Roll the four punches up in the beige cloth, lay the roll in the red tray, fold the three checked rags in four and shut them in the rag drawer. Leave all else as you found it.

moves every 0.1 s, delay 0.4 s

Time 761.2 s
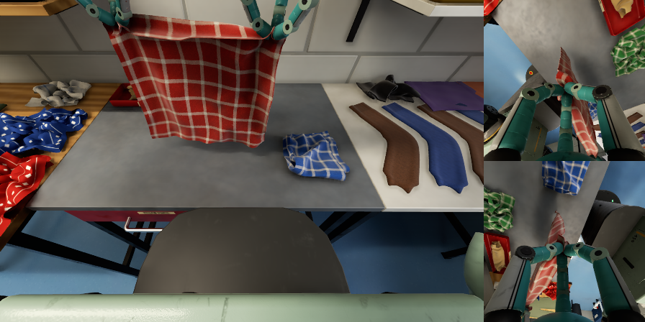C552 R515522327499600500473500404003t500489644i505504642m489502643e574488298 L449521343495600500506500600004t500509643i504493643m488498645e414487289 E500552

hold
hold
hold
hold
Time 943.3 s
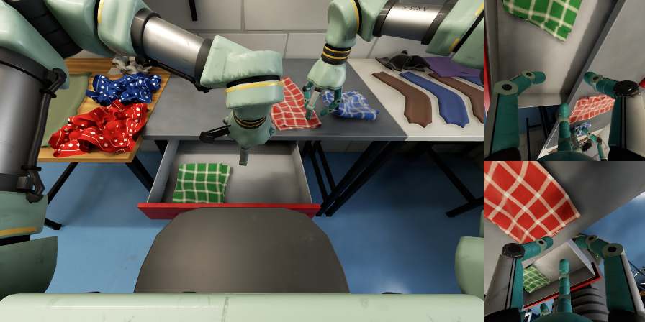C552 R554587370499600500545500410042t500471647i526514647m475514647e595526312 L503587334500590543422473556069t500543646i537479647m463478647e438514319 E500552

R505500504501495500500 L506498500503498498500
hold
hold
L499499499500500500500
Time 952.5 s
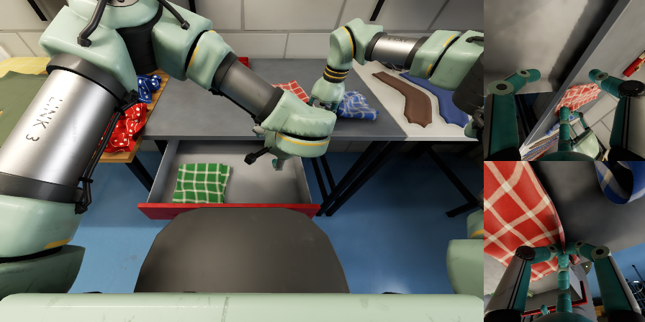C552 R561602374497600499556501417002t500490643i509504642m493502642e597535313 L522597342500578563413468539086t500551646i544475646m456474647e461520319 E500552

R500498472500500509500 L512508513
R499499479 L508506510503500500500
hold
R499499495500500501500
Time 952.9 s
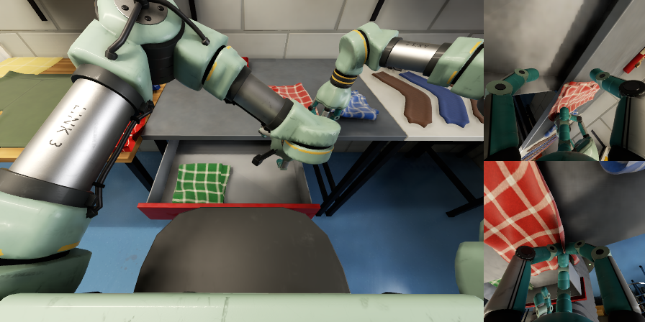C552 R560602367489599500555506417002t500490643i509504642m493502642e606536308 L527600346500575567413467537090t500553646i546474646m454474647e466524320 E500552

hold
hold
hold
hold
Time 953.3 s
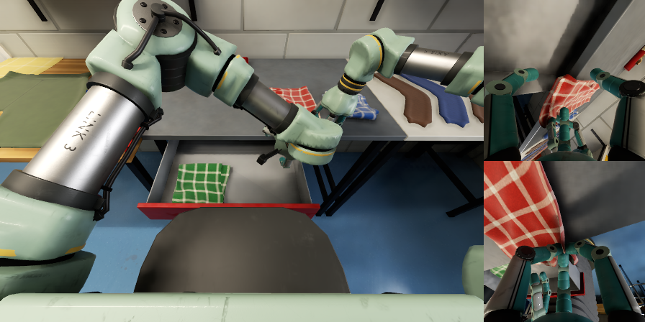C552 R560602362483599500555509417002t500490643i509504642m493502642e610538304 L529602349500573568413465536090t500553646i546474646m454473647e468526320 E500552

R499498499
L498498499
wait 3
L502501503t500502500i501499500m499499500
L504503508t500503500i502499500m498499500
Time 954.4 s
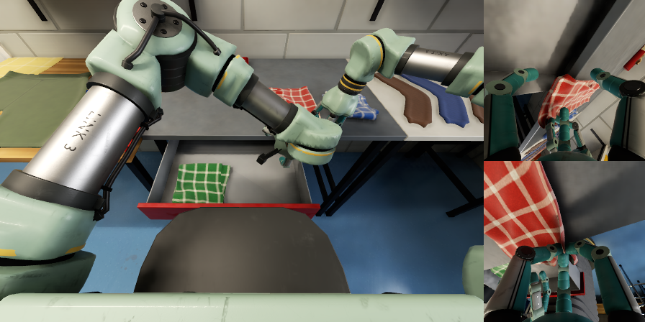C552 R560602362483599500555509417002t500490643i509504642m493502642e611538304 L529603350500573568413466536092t500555646i547473646m453473647e468527320 E500552

L505503509
hold
hold
hold
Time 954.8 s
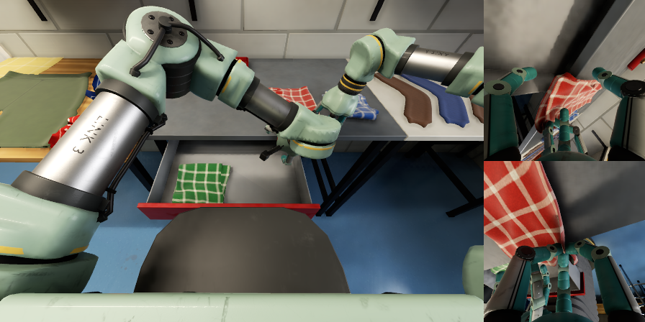C552 R560602362483599500555509417002t500490643i509504642m493502642e611538304 L532605354501574568413466537097t500556646i549472647m451472647e469530321 E500552

L499499499
hold
R500499499500503501500 L500500501
R500499499500508502500 L501500505501500500500
R501499498499513503500 L502501509
R501498498499514503500 L502501511
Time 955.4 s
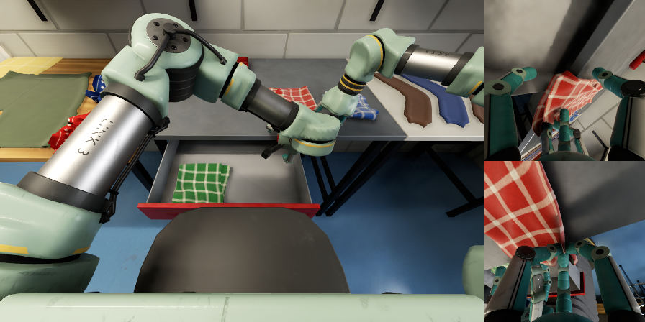C552 R560602362483599500555509417002t500490643i509504642m493502642e611538304 L533606356501574568413467537097t500557646i549472647m451472647e469531321 E500552

R501498499498513502500 L502501511
R500498499499510502500 L501501511
R500498499499506501500 L501500511
L501499512
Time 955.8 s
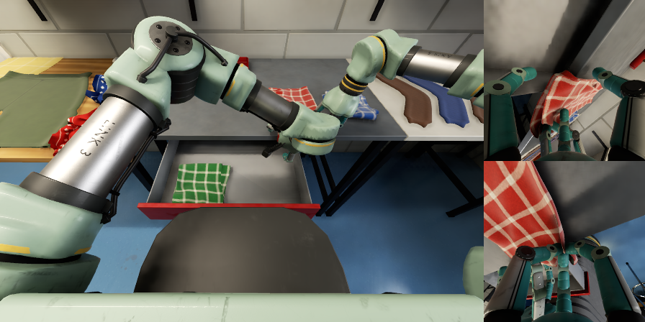C552 R561602361481598501545510411002t500490643i509504642m493502642e612539303 L533606358501573568414466537097t500557646i549472647m451472647e470533321 E500552

L501498512
R499499499500501500500 L501498512
L500498511
L500498508
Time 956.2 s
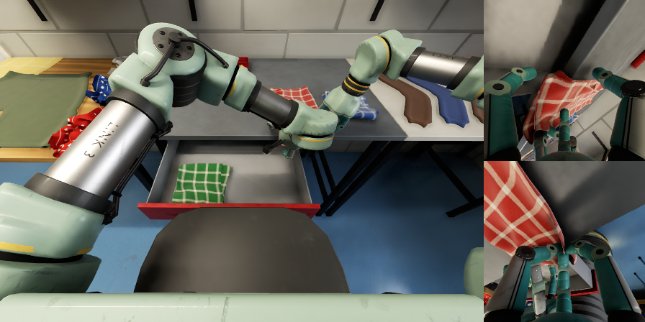C552 R561602361479598502537509408002t500490643i509504642m493502642e613539302 L534607362501573568414466537097t500557646i549472647m451472647e470534321 E500552

L500497505t500497500i496502500m503502500
L500495502t500492500i491505500m509505500
L500494500t500496500i496502500m504502500
L499492498t500489500i488507499m513507499
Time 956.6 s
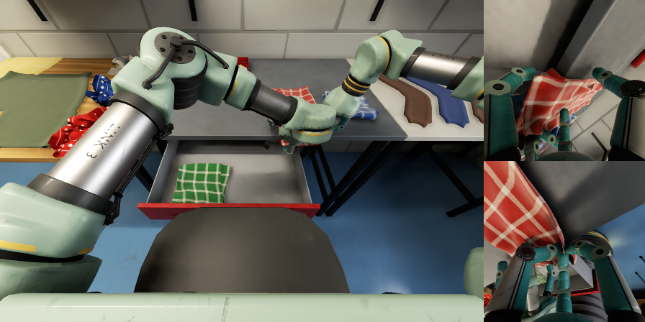C552 R561602361479598502536509407002t500490643i509504642m493502642e613539302 L534607366501573568413466537097t500557646i549472647m451472647e470535322 E500552

L499491498t500501500i501499500m499499500
L499490497
L499491498t500502500i504498500m496498500
L499492497i501499500e503494498
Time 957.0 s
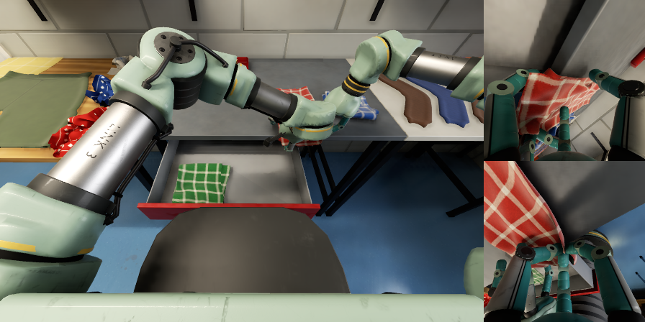C552 R561602361479598502536509407002t500490643i509504642m493502642e613539302 L535605367501573568414466537082t500550646i542476646m458476646e469535321 E500552

L499493497t500497500i496502500m504502500e503494498
L499493496t500489499i485508498m514509498e502494498
L498494496t500499500i499501500m501501500e502497499
L498494496t500489499i489507498m512507498e500499500
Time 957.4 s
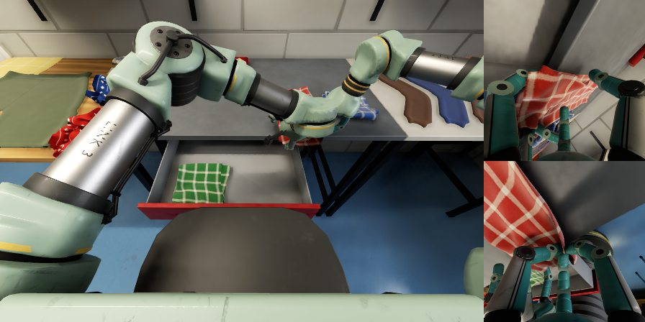C552 R561602361479598502536509407002t500490643i509504642m493502642e613539302 L535603367501573568413466537083t500550646i543475646m457475646e469533321 E500552

L497494496t500499501i502499501m499499501
L498494495
hold
L499497497t500501500
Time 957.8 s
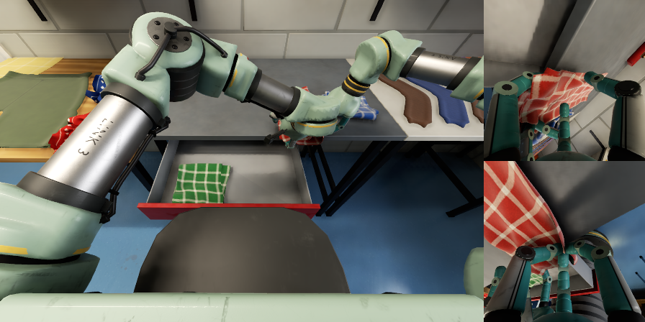C552 R561602361479598502536509407002t500490643i509504642m493502642e613539302 L534601366501573568413466537068t500544646i536479646m464480646e469531320 E500552

L499498498
hold
hold
L499498498t500497500i497502500m503502500
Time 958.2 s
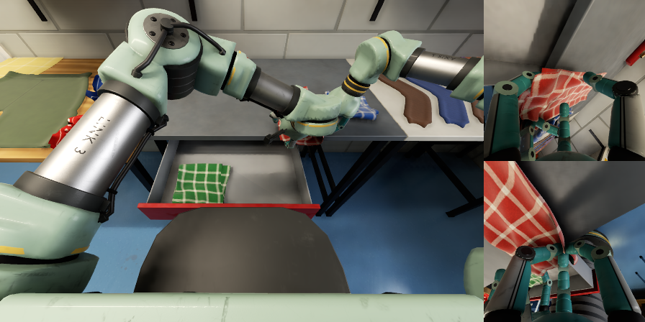C552 R561603361479598502536509407002t500490643i509504642m493502642e613539302 L534600364501573568413466537067t500542647i536479647m464479647e469530320 E500552

Lt500492499i490506498m510506498
L499497497t500498500i497501500m502501500
L499497497500499501500t500489498i487507497m513507497
L499497497t500498501i500500501m500500501
L499498497t500494499i493504499m507504499
L499498497t500500501i502499502m497499502
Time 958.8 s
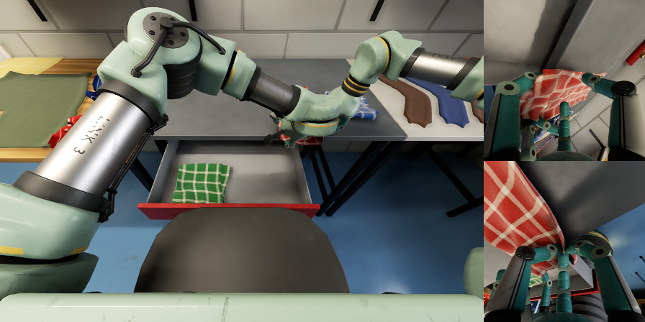C552 R561603361479598502536509407002t500490643i509504642m493502642e613539302 L534600364501573568413466537055t500537646i531482646m470483646e469530320 E500552

L499498497t500494498i493504498m507504498
L499498496t500498501i500500501m499500501
Lt500495499i493504498m507504498
L499499496t500500501i500500501m499500501
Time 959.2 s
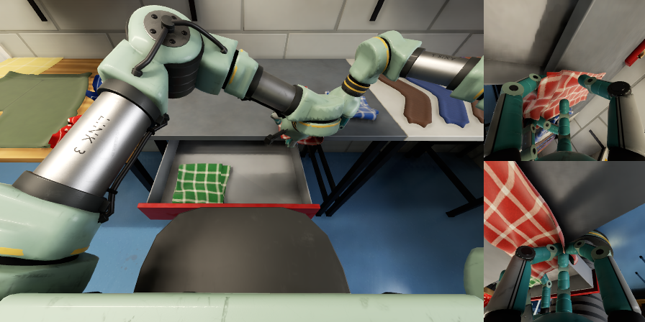C552 R561603361479598502536509407002t500490643i509504642m493502642e613539302 L534600363499573568414465536045t500532646i526485646m475485646e470529320 E500552

Lt500495499i493504498m507504498
L499499496t500487495i484510493m516509493
Lt500497501i498501501m502501501
L499499496t500500502
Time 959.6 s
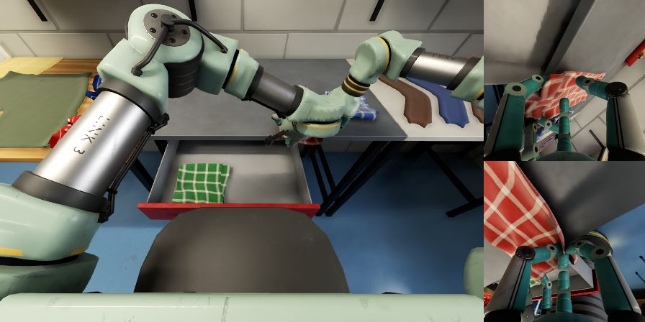C552 R561602361479598502536509407002t500490643i509504642m493502642e613539302 L534600363499573568413465536036t500528646i522487645m478487645e470529320 E500552

Lt500498500i498501500m502501500
L499500496t500499501i501500502m499499502
L499500496t500496499i495503498m505503498
L499501496t500489496i487508493m513508493
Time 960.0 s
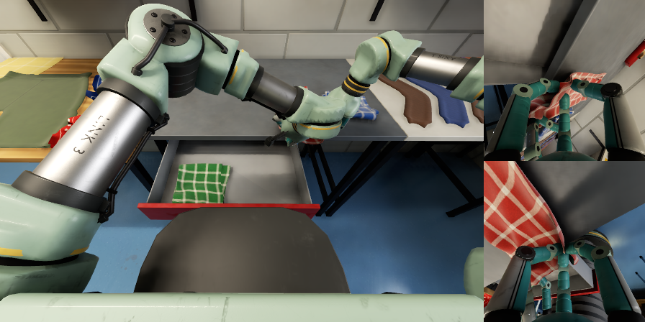C552 R561602361479598502536509407002t500490643i509504642m493502642e613539302 L534600362499573568413465536025t500523646i517490645m483491645e470529320 E500552

Lt500497501i498501501m502501501
L499501497
L499501496t500501503i503498504m497498504
L499501496t500497501i500500502m500500502
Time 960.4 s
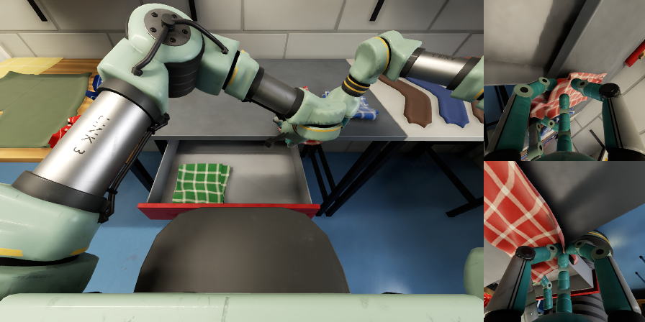C552 R561602361479598502536509407002t500490643i509504642m493502642e613539302 L534600361499573568413465536014t500517645i512493643m488493643e470529320 E500552

L499501496t500491496i490506495m510506495
L499501496t500497500i498501500m502501500
L499502496t500494497i492504496m508504496
L499502496t500485492i481511487m518510488
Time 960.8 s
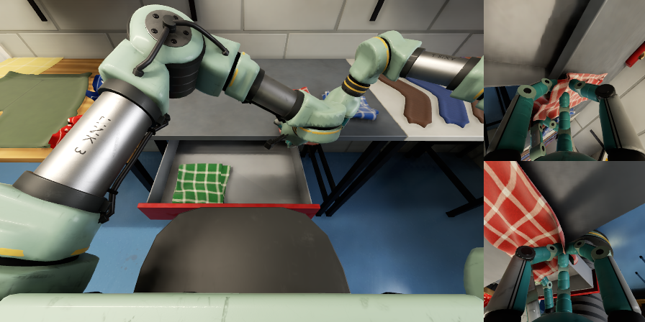C552 R561603361479598502536509407002t500490643i509504642m493502642e613539302 L534601360499573568413465536013t500515647i513493646m488493646e470529320 E500552

L499502496t500475484i470517475m529516476
Lt500476484i470518473m528515475
Li471519474m527511477
hold
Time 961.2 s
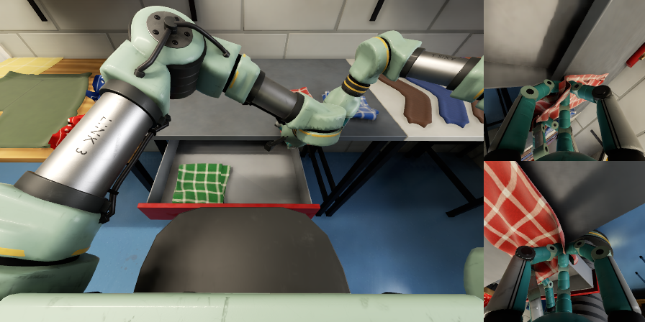C552 R561603361479598502536509407002t500490643i509504642m493502642e613539302 L534602359499573568414465536003t500510645i509494645m492497644e470529320 E500552

hold
L499499499
hold
hold
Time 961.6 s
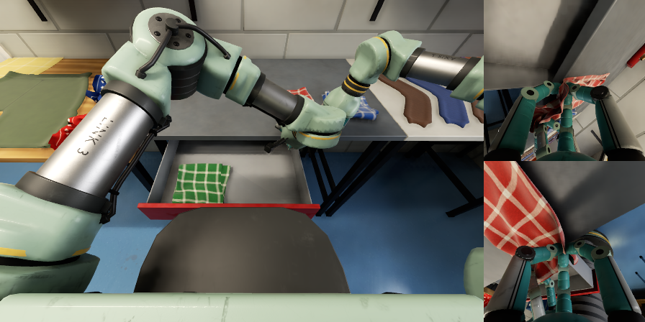C552 R561602361479598502536509407002t500490643i509504642m493502642e613539302 L534603359499573568413465536000t500507644i507493644m494502642e471530320 E500552

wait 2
R499489498500501499500 L499489499498500500500
R499480498500502499500 L499480500497501500500
R499472497499503499500 L499471501495500500500
R498470497499503499500 L499469501495501500500
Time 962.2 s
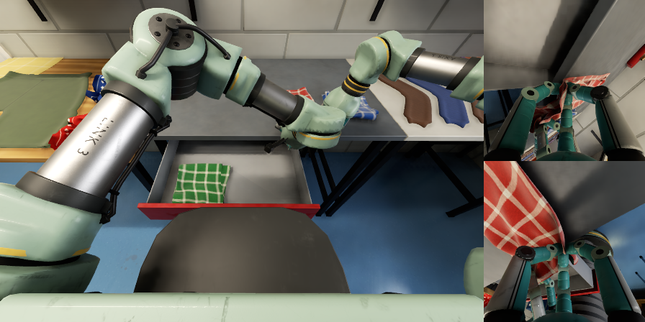C552 R561603361479598502536509407002t500490643i509504642m493502642e613539302 L534603359499573568414465536000t500508644i506493644m493501643e471530320 E500552

R498470497499503499500 L500469500494500499500
R498470497499504499500 L499470500495500499500
R498471497499504499500 L499469500495500499500
R498470497499505499500 L498469500495500499500
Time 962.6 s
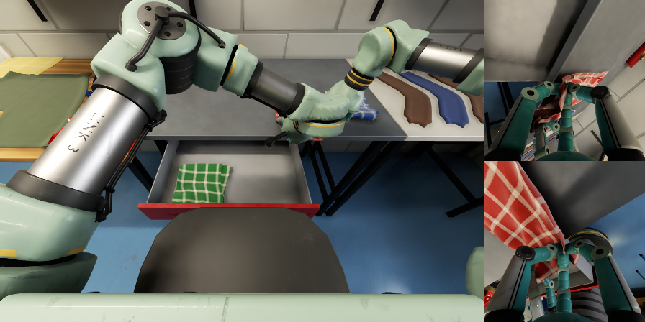C552 R561596361480598502534508406002t500490643i509504642m493502642e612536302 L534596359500576565414467538000t500508644i506493644m493501643e468526319 E500552

R498471497499505499500 L498469499494500499500
R497470497499506499500 L498469499494500498500
R496471497499506500500 L497469499494500498500
R496471497499507500500 L496469499495500498500
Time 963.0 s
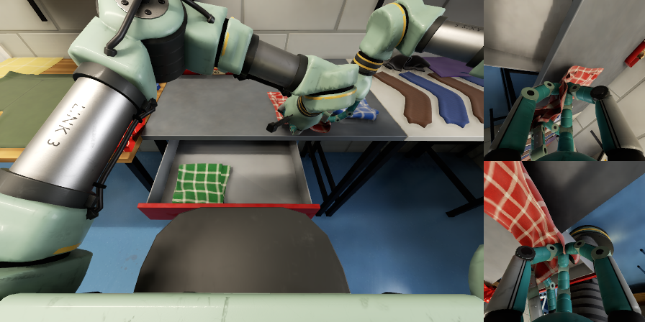C552 R561586360481598501530507405002t500490643i509504642m493502642e612531301 L534586359500580560413470540000t500508644i506493644m493501643e466521318 E500552

R495471497499507500500 L495470499495501498500
R495471497498507499500 L495469499495501498500
R494471497498507499500 L494470499495501498500
R494472497499507499500 L494469499495500498500
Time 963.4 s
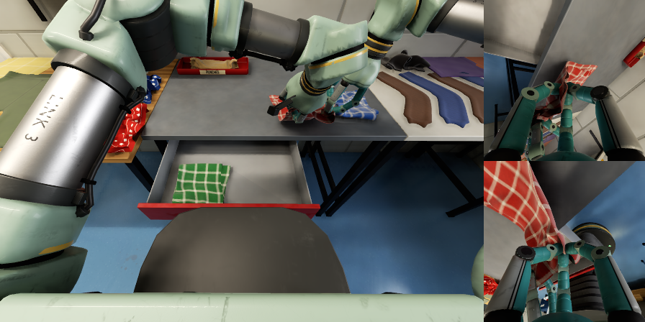C552 R560577360482598502523506403002t500490643i509504642m493502642e610526301 L533577359502584555413475542000t500508644i506493644m493501643e463516317 E500552

R494472497499507500500 L493470499495500498500
R494472496499507500500 L494470499494500498500
R494472496499507500500 L493470499494500498500
R493473495498506499500 L493470498494500498500
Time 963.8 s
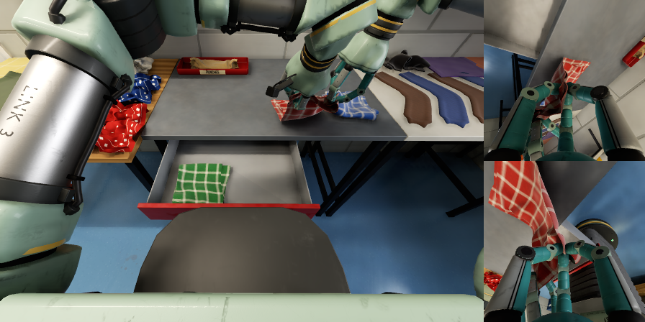C552 R558568359483598501515504401002t500490643i509504642m493502642e608521301 L532567359504587550413479544000t500508644i506493644m493501643e461512316 E500552

R492472495498506499500 L492470497495500498500
R492471494498506499500 L492469496495501498500
R492469493498506500500 L491467495495501498500
R491468493498506500500 L491466494495501497500
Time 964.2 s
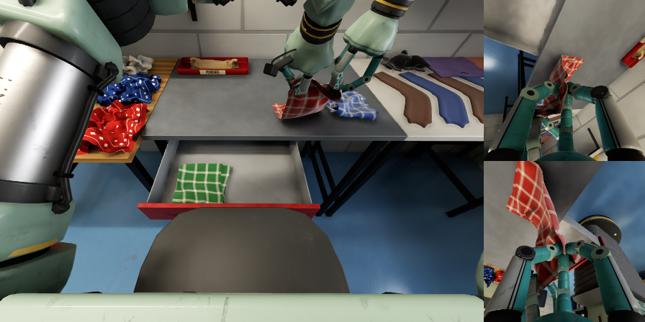C552 R557560358483598501507503400002t500490643i509504642m493502642e605516300 L530558359506590544412484545000t500508644i506493644m493501643e459508314 E500552

R490468492498506500500 L490465492495500497500
R489468491498506500500 L489466491495500498500
R488470490498506500500 L488466490495501498500
R488471489498506500500 L488469489494501498500
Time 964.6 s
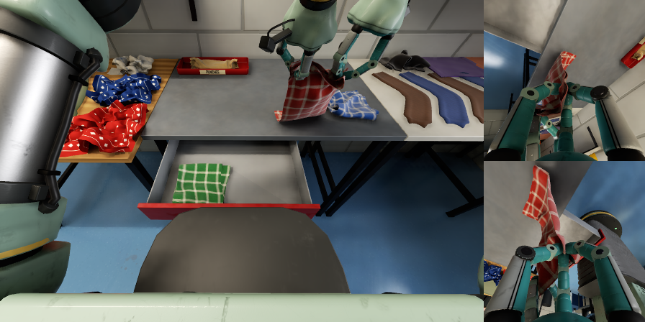C552 R555550357483599500501500400002t500490643i509504642m493502642e602510299 L528548357508592539412489547000t500508644i506493644m493501643e457503311 E500552

R488473489498505500500 L487471488494501498500
R487476488497504500500 L486474487494500498500
R487480487497504500500 L485478487495501499500
R486484487498504500500 L485483486495501499500
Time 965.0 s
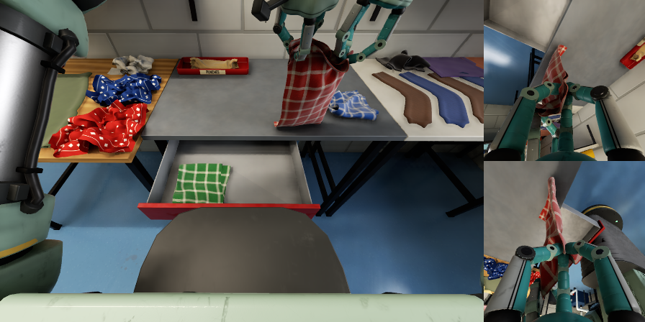C552 R551541354483599499494498400002t500490643i509504642m493502642e598504298 L525538354511594533412494548000t500508644i506493644m493501643e455498308 E500552

R486488486498503500500 L485488486495501499500
R485493485498503500500 L485492485495500499500
R483497483 L483496484494500499500
R481499481498502500500 L482499482494500500500
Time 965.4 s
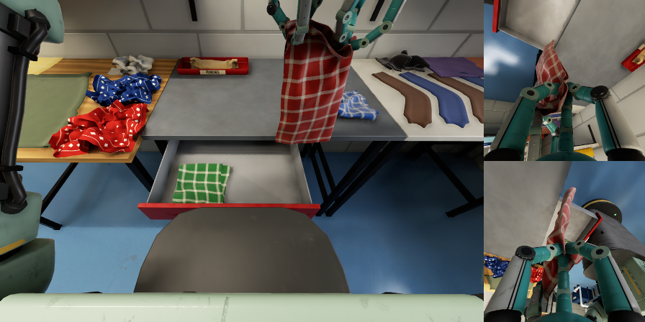C552 R547534350483598497489495401002t500490643i509504642m493502642e595500297 L521530351513595527413498549000t500508644i506493644m493501643e452494306 E500552

R480500479498502500500 L479500479494501500500
R479501478498502500500 L479500477494501500500
R479502476498501500500 L478500476495501500500
R480502475498501500500 L479501476495501500500
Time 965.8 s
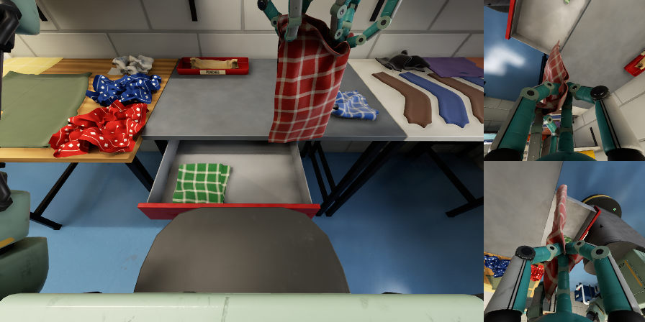C552 R542533345483598495486493401002t500490643i509504642m493502642e594499297 L516529346514597521413502549000t500508644i506493644m493501643e446493306 E500552

R482503475 L480502475495501500500
R483503475498500500500 L482503476494501500500
R484505475 L484504476494501500500
R485506475 L486506476495501500500
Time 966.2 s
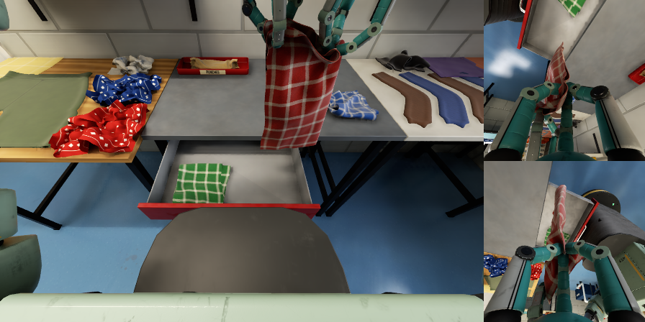C552 R536533338483598494485491402002t500490643i509504642m493502642e595500297 L509529338514598515413505550000t500508644i506493644m493501643e438493305 E500552

R487508475499500500500 L486508476495500500500
R488509475e503504501 L487510475496500500500
R489511475499500500500e503504501 L488511474495500500500
R489512476 L490512476496501500500
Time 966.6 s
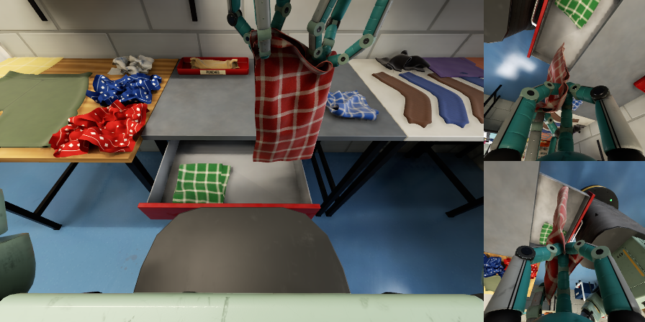C552 R531535330483598492485489402002t500490643i509504642m493502642e596501297 L504531330514599509414508550000t500508644i506493644m493501643e432494305 E500552

R493509482 L493508482
L496504490
hold
R499499498
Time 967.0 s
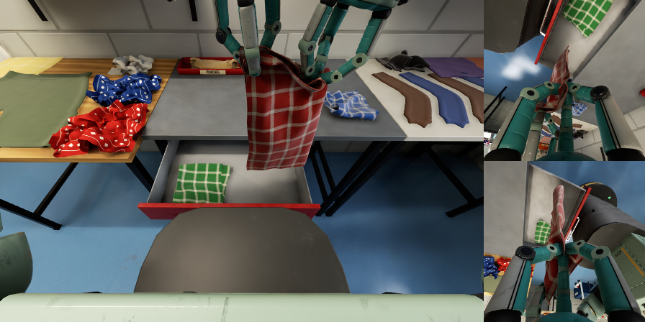C552 R527539322483598491485489402002t500490643i509504642m493502642e597502297 L500535322514599504414510550000t500508644i506493644m493501643e426496306 E500552

hold
hold
hold
hold
